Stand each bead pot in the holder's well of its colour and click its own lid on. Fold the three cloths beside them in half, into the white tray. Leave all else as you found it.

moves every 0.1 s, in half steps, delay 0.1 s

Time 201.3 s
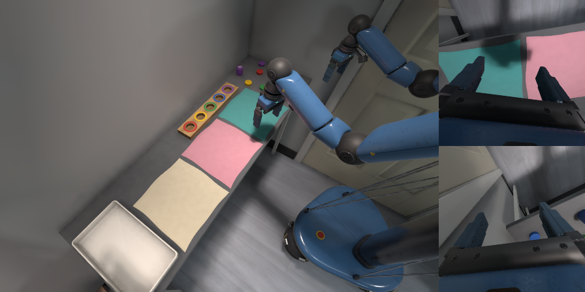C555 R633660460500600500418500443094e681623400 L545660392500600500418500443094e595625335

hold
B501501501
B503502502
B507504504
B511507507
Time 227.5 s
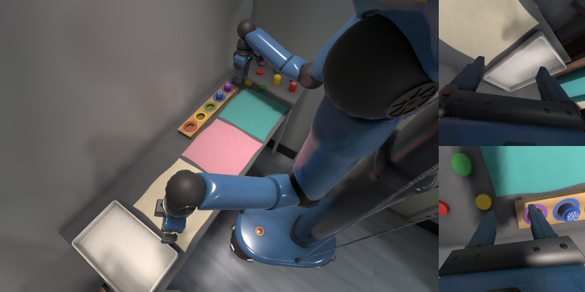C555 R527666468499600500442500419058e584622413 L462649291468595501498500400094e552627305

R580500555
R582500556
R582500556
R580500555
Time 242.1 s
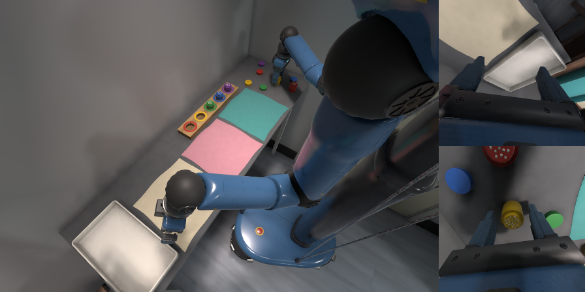C555 R575680480500600500442500419055e601626405 L462649291468595500498500400094e552627305

hold
hold
hold
R500500500500500500493
R500500500500500500504
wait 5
R500492500
R500480500
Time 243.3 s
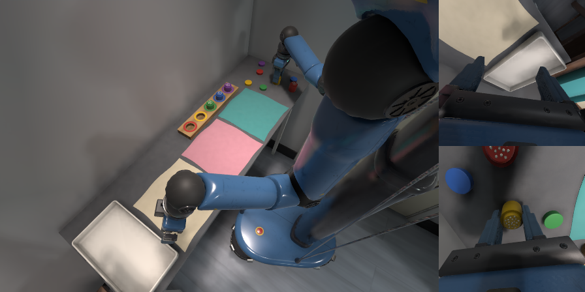C555 R575680480500600500442500419037e601626405 L462649291468595501498500400094e552627305

R499464501
R500452500
R499444499
R493442496
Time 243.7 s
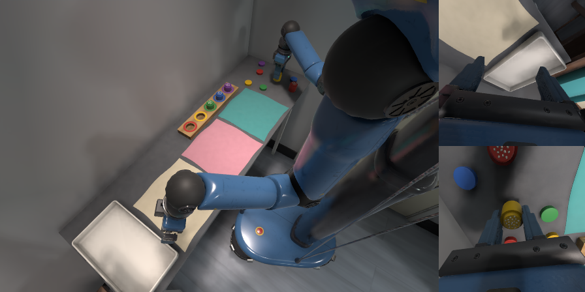C555 R574673480500600500442500419037e601626406 L462649291468595500498500400094e552627305

R476456485
R456472471
R440488462
R431496456
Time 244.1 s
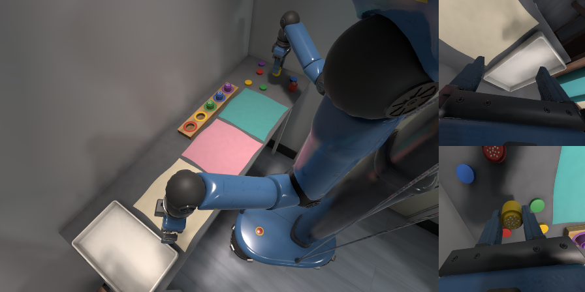C555 R569663477500600500442500419037e600626406 L462649291468595500498500400094e552627305

R427498452
R428500450
R430500452
R428500453
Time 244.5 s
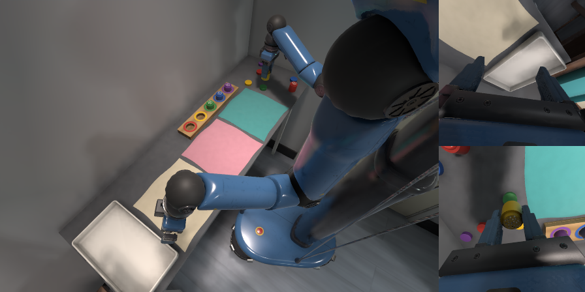C555 R553663467500600500442501419037e597626404 L462649291468595500498500400094e552627305

R428500453
R428500453
R427498455
R428500453
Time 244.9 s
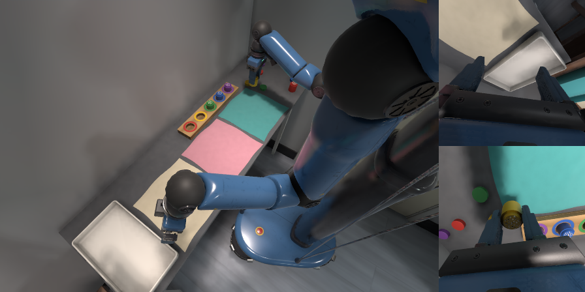C555 R537663456500600500442500419037e593626403 L462649291468595500498500400094e552627305

R428500453
R428498453
R428498453
R430498455
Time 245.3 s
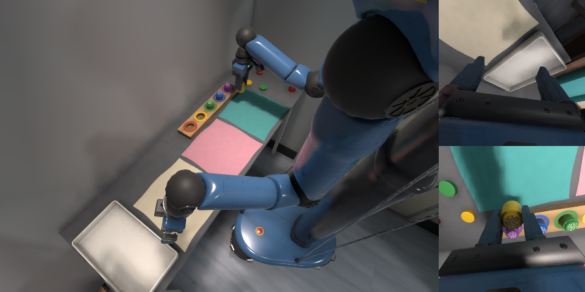C555 R521663446500600500442500419037e586625404 L462649291468595500498500400094e552627305

R428498453
R428500453
R428500453
R428498453
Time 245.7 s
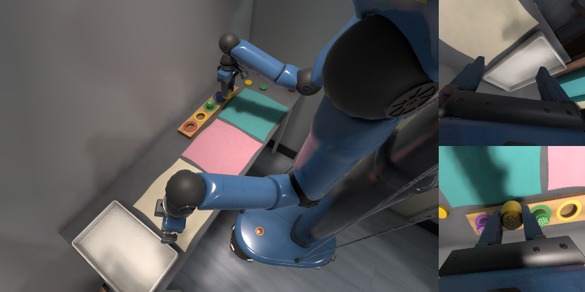C555 R505663435500600500442500419037e577622404 L462649291468595500498500400094e552627305

R428498453
R430498455
R431498456
R434500456
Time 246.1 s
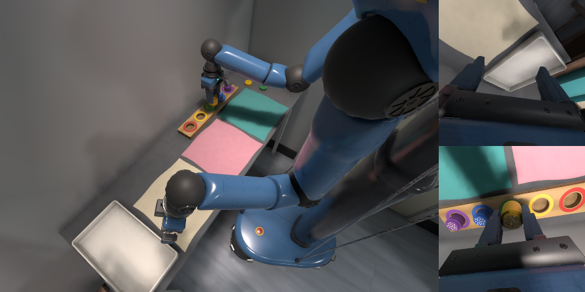C555 R489663425500600500442500419037e565617403 L462649291468595500498500400094e552627305

R446508464
R461516474
R479528485
R491536495
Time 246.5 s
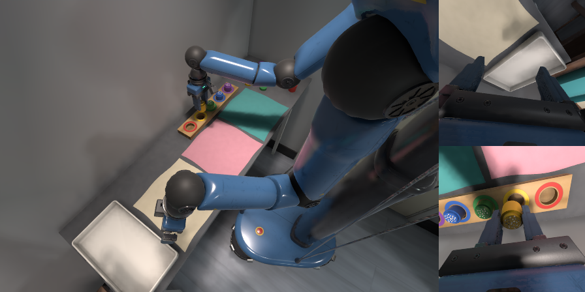C555 R477665417500600500442500419037e555612401 L462649291468595500498500400094e552627305

R499530499
R500518500
R500510500
hold
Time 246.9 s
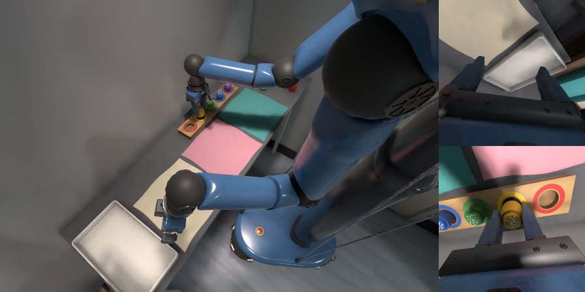C555 R476672416500600500442500419037e554611401 L462649291468595500498500400094e552627305

hold
hold
R503502500
R503508500
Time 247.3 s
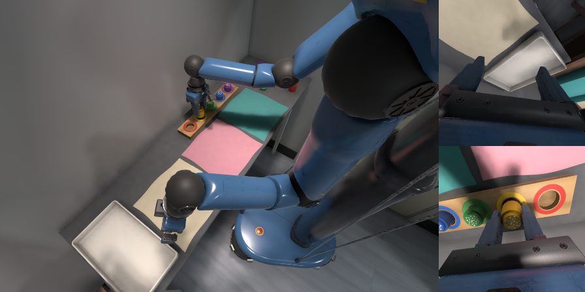C555 R476672416500600500442500419037e554611401 L462649291468595501498500400094e552627305

R501512501
R500514500
R500514500
R500512500
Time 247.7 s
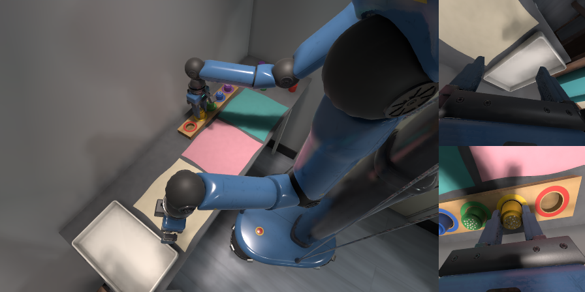C555 R476675416500600500442500419037e555611401 L462649291468595501498500400094e552627305

R500510500
R500510500
hold
R500500500
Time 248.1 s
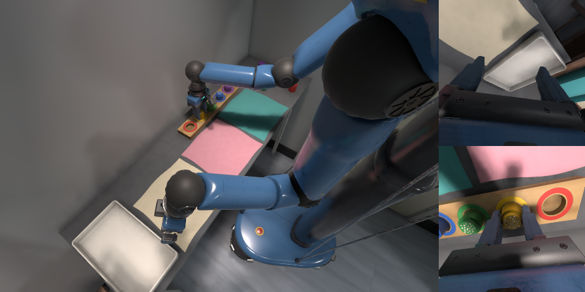C555 R476678416500600500442500419037e554611401 L462649291468595500498500400094e552627305

hold
hold
R500500500500500500521
hold
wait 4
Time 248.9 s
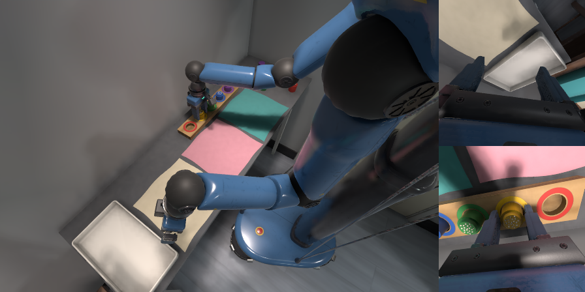C555 R476678416500600500442500419052e554611401 L462649291468595501498500400094e552627305

hold
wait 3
R501492499
R501480499
R500464500
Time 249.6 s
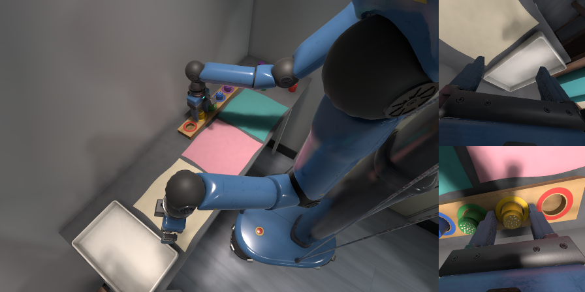C555 R476677416500600500442500419058e554611401 L462649291468595500498500400094e552627305

R504454501
R519456507
R537466516
R561480526
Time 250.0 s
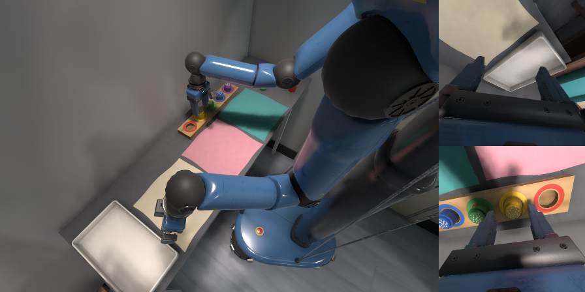C555 R478668417500600500442500419058e556612401 L462649291468595501498500400094e552627305

R578494534
R587500537
R588502538
R588502538
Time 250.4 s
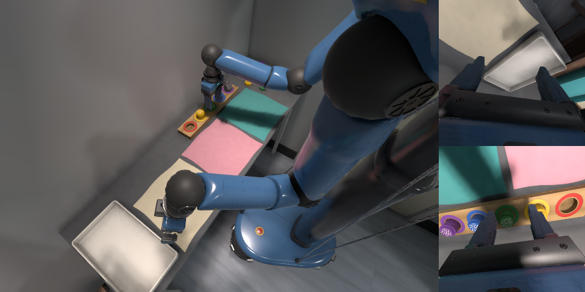C555 R494666424500600500442500419058e570619402 L462649291468595501498500400094e552627305

R587500537
R587500537
R588500538
R588500538
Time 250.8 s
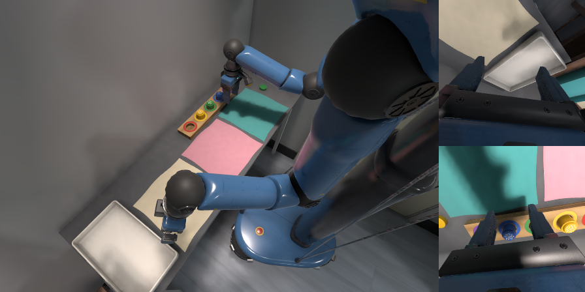C555 R513666432499600500442500419058e585625401 L462649291468595501498500400094e552627305

R587500537
R587502537
R587502537
R588500538
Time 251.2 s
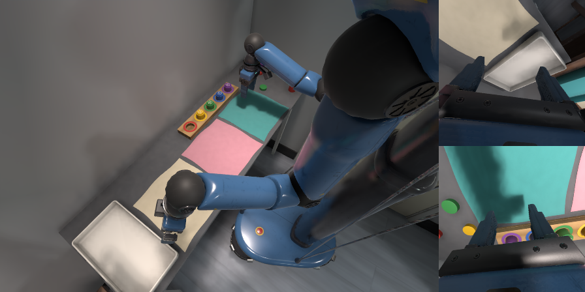C555 R533666440499600500442499419058e597627397 L462649291468595501498500400094e552627305

R588500538
R587500537
R587500537
R587500539
